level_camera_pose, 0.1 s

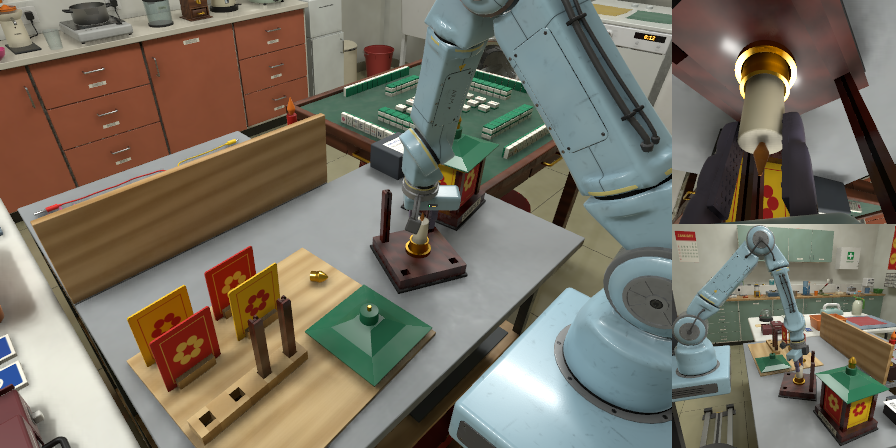R 152 558 748, 0 98 17, -100 0 3, 28. Base. Camera 665, -1 60 80, 100 2 0
R538639437500598517400500503028 B500500500

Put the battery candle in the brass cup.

R538642437500598517400500503000
